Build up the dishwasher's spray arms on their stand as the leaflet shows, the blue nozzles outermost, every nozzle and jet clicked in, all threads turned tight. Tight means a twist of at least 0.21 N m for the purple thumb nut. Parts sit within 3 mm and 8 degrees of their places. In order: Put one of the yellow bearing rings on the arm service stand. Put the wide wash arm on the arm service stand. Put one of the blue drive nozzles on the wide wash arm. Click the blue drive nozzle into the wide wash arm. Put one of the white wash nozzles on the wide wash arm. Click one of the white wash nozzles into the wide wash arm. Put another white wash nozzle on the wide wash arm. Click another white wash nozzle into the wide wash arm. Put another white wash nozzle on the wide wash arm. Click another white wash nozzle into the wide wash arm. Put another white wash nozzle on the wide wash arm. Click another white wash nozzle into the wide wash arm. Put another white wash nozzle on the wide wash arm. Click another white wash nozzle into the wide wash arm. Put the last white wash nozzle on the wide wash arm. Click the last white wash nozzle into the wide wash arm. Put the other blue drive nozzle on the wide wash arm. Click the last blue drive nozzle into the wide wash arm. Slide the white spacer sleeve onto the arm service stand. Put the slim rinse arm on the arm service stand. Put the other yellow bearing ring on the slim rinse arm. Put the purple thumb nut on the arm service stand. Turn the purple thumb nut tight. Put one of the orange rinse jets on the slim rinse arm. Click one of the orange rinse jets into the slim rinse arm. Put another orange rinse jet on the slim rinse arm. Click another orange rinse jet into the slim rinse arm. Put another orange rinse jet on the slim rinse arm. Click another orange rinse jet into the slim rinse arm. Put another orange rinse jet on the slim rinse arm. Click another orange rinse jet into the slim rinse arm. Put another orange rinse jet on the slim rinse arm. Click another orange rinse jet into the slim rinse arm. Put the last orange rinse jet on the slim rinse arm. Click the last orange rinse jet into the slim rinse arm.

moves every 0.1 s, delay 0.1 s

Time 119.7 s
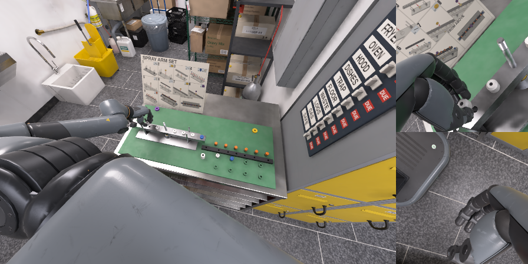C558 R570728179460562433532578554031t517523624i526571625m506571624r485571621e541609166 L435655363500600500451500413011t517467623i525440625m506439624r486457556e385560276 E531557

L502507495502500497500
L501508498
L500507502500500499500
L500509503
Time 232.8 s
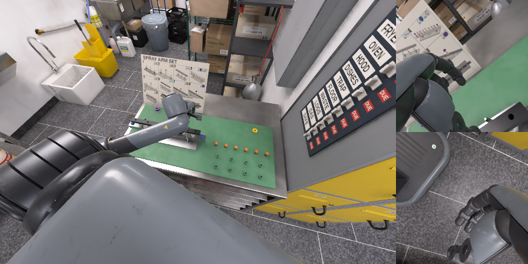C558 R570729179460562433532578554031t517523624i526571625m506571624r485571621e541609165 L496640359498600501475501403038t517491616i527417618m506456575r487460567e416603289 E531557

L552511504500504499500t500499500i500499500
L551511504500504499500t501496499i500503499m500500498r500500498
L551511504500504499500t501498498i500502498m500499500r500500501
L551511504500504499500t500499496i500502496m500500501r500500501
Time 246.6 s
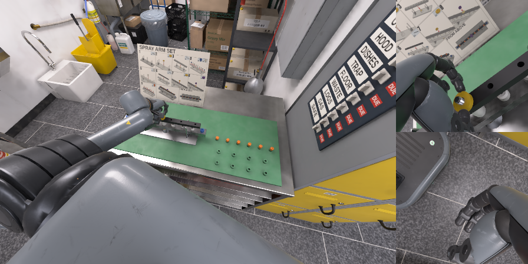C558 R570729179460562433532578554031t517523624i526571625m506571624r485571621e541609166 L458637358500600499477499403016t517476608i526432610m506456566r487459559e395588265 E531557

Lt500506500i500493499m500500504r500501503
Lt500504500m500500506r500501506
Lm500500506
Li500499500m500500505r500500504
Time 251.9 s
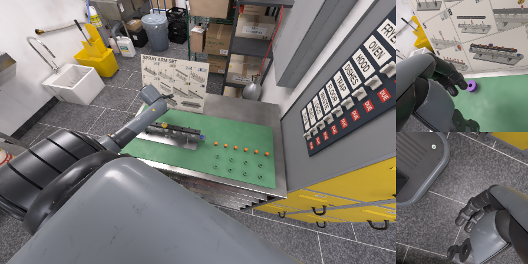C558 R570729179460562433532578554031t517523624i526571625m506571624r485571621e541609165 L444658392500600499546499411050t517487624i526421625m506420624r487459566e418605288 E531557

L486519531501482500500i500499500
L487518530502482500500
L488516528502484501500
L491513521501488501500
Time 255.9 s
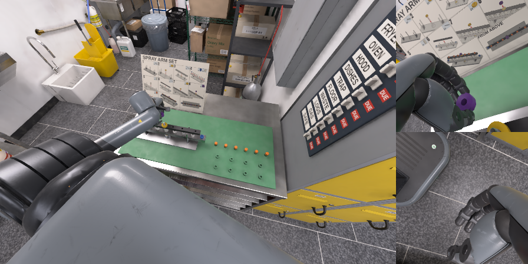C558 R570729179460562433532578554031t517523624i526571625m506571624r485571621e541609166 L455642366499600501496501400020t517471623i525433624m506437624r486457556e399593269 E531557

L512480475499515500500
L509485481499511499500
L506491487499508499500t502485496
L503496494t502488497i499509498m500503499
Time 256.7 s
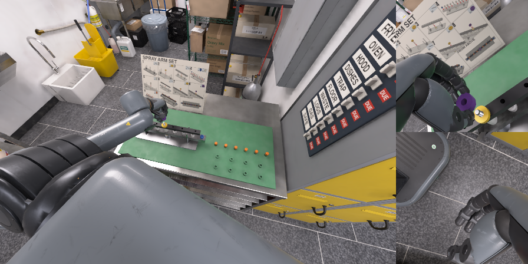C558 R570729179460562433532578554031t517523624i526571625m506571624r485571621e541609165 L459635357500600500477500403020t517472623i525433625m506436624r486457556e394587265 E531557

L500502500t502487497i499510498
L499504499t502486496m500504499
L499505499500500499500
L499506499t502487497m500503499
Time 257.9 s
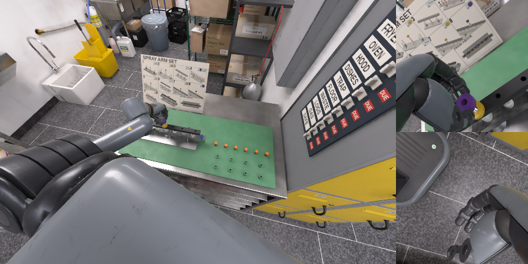C558 R570729179460562433532578554031t517523624i526571625m506571624r485571621e541609166 L459642356502600501477501403020t517471623i525433625m506436624r486457556e395589262 E531557

L499505503t502491498m500501500
L499506502
L500506500t501491498
L500505500
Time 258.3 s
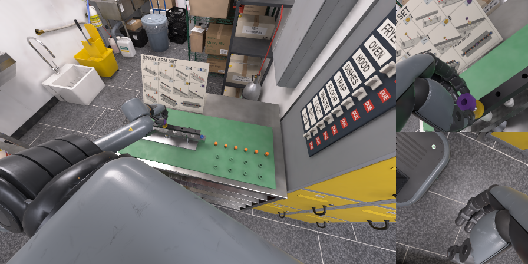C558 R570729179460562433532578554031t517523624i526571625m506571624r485571621e541609165 L458644357502600501477501403021t517472623i525433625m506436624r486457556e396589262 E531557

L500505500
L500506500
L500500500t502489497
Lt502488497m500502499
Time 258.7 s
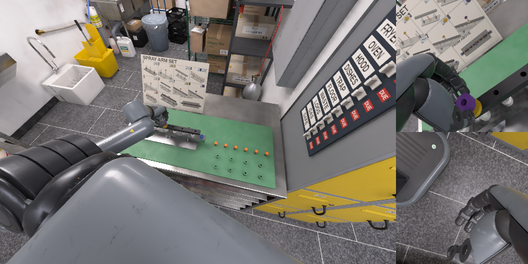C558 R570729179460562433532578554031t517523624i526571625m506571624r485571621e541609166 L458645357502600501477502403021t517472623i525433625m506436624r486457556e396590262 E531557

Lt502489497
hold
hold
hold
L501500501500505500500
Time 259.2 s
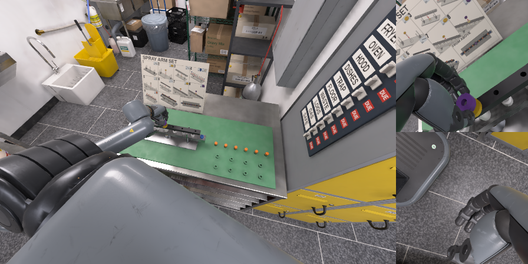C558 R570729179460562433532578554031t517523624i526571625m506571624r485571621e541609166 L458645357502600501477502403020t517472623i525433625m506436624r486457556e396590262 E531557

L502500501500513500500t502484496i499511497m500504499
L503500501500527500500t503482495
L503500501500540500500t503481494i499512496m500505498
L503500500500541500500t504480494
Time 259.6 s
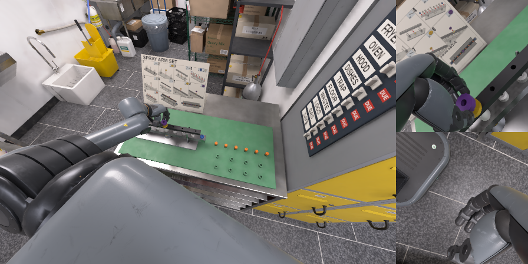C558 R570729179460562433532578554031t517523624i526571625m506571624r485571621e541609166 L459645357502600501442502418020t516472623i525434625m506437624r486457556e389575271 E531557

L503500500500534500500
L502500499500530500500e502448541
L502500499500529500500e506473529
L501500499500531500500
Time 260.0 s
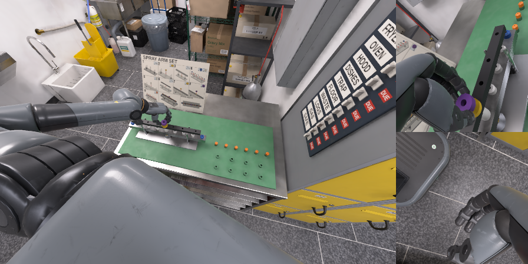C558 R570728179460562433532578554031t517523624i526571625m506571624r485571621e541609165 L459645357502600501411502454020t516472623i525434624m506437623r486457556e388553287 E531557

L501500499500535500500e507514514
L501500498500538500500
L501500498500544500500
L501499498500551500500
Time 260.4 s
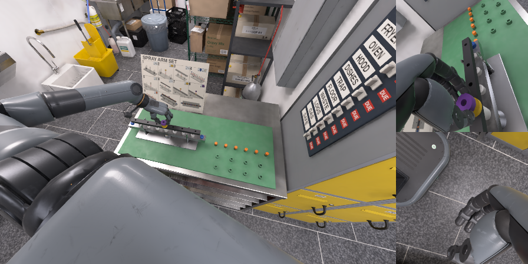C558 R570729179460562433532578554031t517523624i526571625m506571624r485571621e541609165 L459645357502600502401502510019t516471623i525434624m506437624r486457556e392562293 E531557

L500499498500554500500
L499499498500555501500
L498499498501556501500
L497499498501554501500
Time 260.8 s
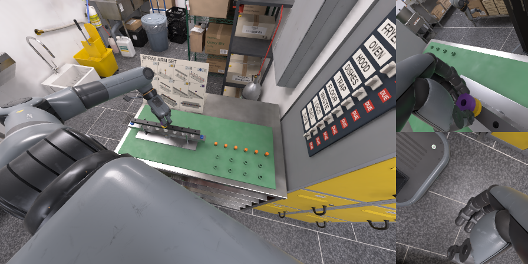C558 R570729179460562433532578553031t517523624i526571625m506571624r485571621e541609165 L459645357504600501440501580020t516471623i525434624m506437624r486457556e403572306 E531557

L497499499500536501500
L497499499500514501500
hold
hold
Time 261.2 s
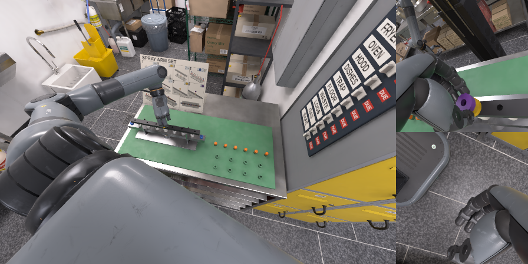C558 R570729179460562433531578553031t517523624i526571625m506571624r485571621e540609165 L459645357504600500470501595020t516471623i525434624m506437624r486457556e407574311 E531557

L499500499500500500500
R500500500
L498499499
hold
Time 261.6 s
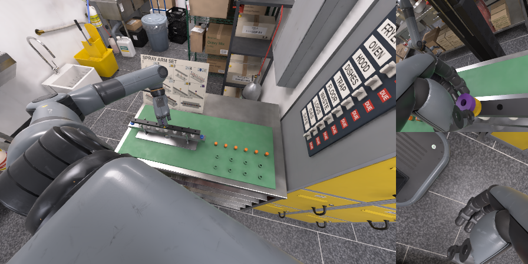C558 R570729179460562433532578553031t517523624i526571625m506571624r485571621e541609165 L460645357504600500471501596020t516471623i525434624m506437624r486457556e408574311 E531557

L498500499500498500500t503486496i499509498m500504499
L498499498500495501500t501496499i500503499m500501499
L497499498501491501500t500501500i500499500m500499500
L498499498501486501500t500501500i500498500m500498500
R499500499 L499500498500478501500t501501500i500498500m500498500
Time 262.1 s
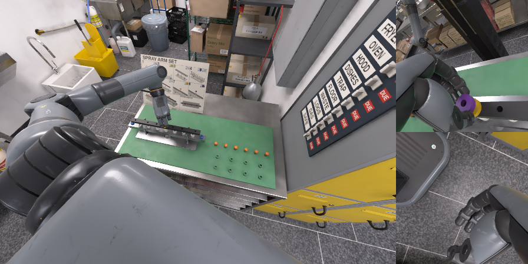C558 R570729179460562433532578553031t517523624i526571625m506571624r485571621e541609165 L460645357503600501463500593023t515473623i525433624m506435624r486457556e406573309 E531557

L499500499499465500500t501501500i500497500m500498500
L499500499499454499500t502504500i500495500m500494500r500501502
L500500499500449499500t502505500i500497500m500494500r500501505
L500500500500448499500t501504500i500498500r500502507e474480468
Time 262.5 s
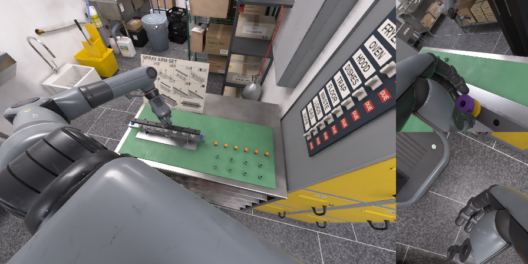C558 R570729179460562433532578553031t517523624i526571625m506571624r485571621e541609165 L460645356502600500420501560031t516477624i526429625m506431624r487458557e398570300 E531557

L501499500499448499500t500501500r500502506
L502499500499450499500r500501505
L501500501500456499500
L501499501501462499500e491470489
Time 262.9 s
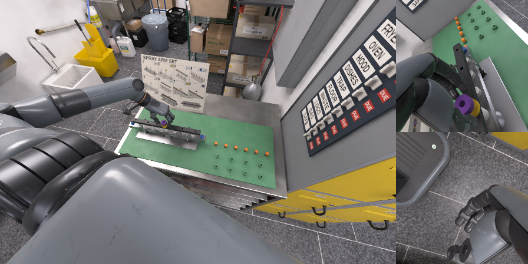C558 R570729179460562433532578554031t517523624i526571625m506571624r485571621e541609166 L459646357502600500400501491035t517479624i526428625m506428624r487460565e390560289 E531557

L501499500500466499500r500500501e493476490
L502499499500468499500e493502480
L503499499500469498500
L502498499501470498500
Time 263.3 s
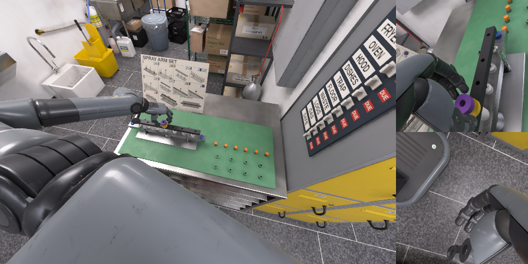C558 R570729179460562433532578554031t517523624i526571625m506571624r485571621e541609165 L459646357501600500417501444035t517479624i526428625m506428624r487460566e387560282 E531557

L500498499501465499500
L501498500500457499500
L501498501500451499500
R501500500 L501498502500449500500
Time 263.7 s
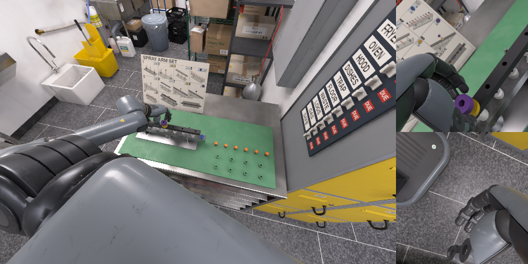C558 R570729179460562433532578554031t517523624i526571625m506571624r485571621e541609166 L460646357503600500459501409035t517479624i526428625m506428624r487460566e395587264 E531557

L501498501500448500500
L500498501501448500500
L499499501500448500500e548539509
L498499501500448500500
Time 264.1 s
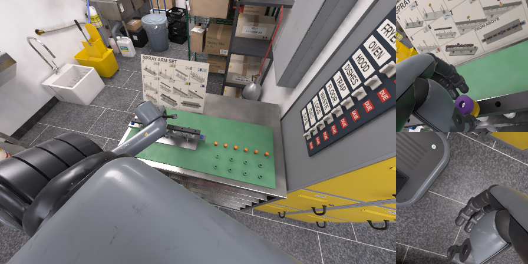C558 R570729179460562433532578554031t517523624i526571625m506571624r485571621e541609166 L459645357503600500534499406035t517479624i526428625m506428624r487460566e414608262 E531557

L498499501500448500500
L499499500500448500500e554523524
L499499500499454500500
L499499501500463500500e551512515
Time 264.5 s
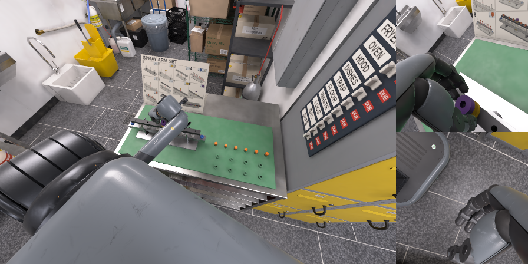C558 R570729179460562433532578554031t517523624i526571625m506571624r485571621e541609166 L459645357503600501589497454035t517479624i526428625m506428624r487460566e437618271 E531557

L498499501500469500500e567511504
L497499500500472500500e574505501
L499501498499481501500e551500501
hold
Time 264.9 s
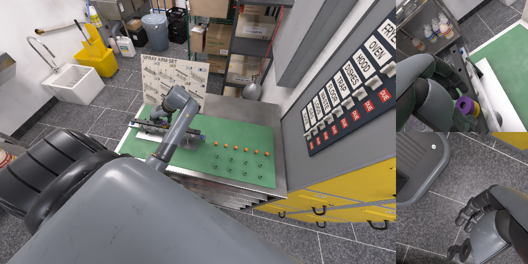C558 R570729179460562433532578554031t517523624i526571625m506571624r485571621e541609166 L460645357504600501600496496035t517479624i526428625m506428624r487460566e463621273 E531557

hold
hold
hold
hold
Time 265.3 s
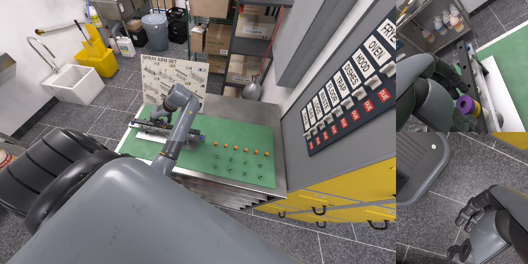C558 R570729179460562433532578554031t517523624i526571625m506571624r485571621e541609166 L459645357503600500600497499035t517479624i526428625m506428624r487460566e464621272 E531557

L500500500t500495500i500504500m500504500
L500500500500502500500
L499500500500503500500t500495500i500505500m500504500
L498500500500503500500t500496500i500505500m500504500
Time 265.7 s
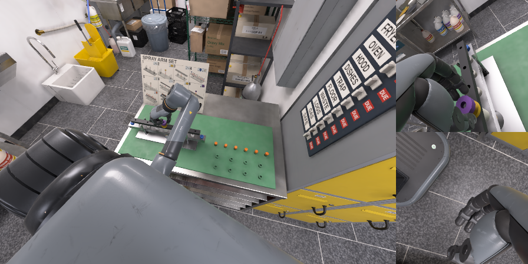C558 R570729179460562433532578554031t517523624i526571625m506571624r485571621e541609165 L459645357503600500600497497028t517475624i526431625m506431624r487460566e462621272 E531557

L498500500500507500500t500501500i500505500m500504501
L499500500500514500500i500505500m500504501
L499500501501529500500i500505500m500505500
L499500501501543500500i500503500m500506500e451499474
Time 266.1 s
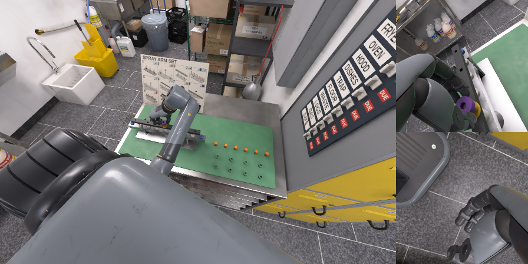C558 R570729179460562433532578553031t517523624i526571625m506571624r485571621e541609165 L459645357503600500598497481024t517476624i525436625m506435625r487460566e457621267 E531557

L500500500501550501500t500491498i500502499m500503498e429492476
L501501499501552500500t501481496i500505498m500505497r500500497
L501501499501553500500t501475493i499508497m500507496e439481477
L501500500501552500500r500500497
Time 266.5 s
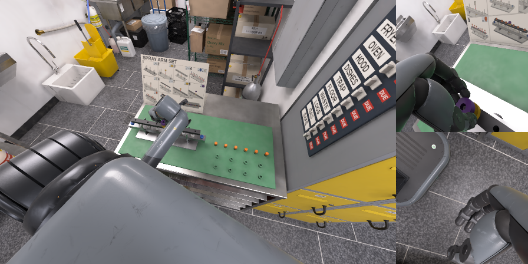C558 R570729179460562433532578554031t517523624i526571625m506571624r485571621e541609166 L459645358502600500560499420021t518475624i525438624m506437624r487460565e430616258 E531557

L499501500501552500500t500479493m500509496r500500497
L499501500501552499500t501479494r500500497e444463496
L500501501501552499500r500500497
L500501501501552500500
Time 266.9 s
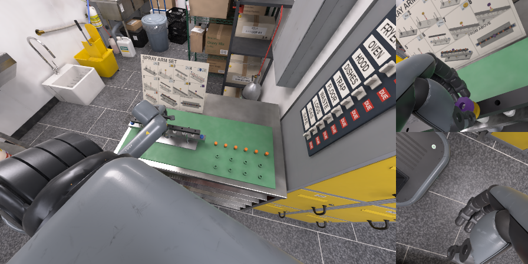C558 R570729179460562433532578554031t517523624i526571625m506571624r485571621e541609166 L460645358502600500486501401020t517474623i525438624m506437624r487460561e406601257 E531557

L500501501501551500500r500499497
L500501501500550500500e463443539
L500501501500548500500
L500501502500547500500r500499499e491466542
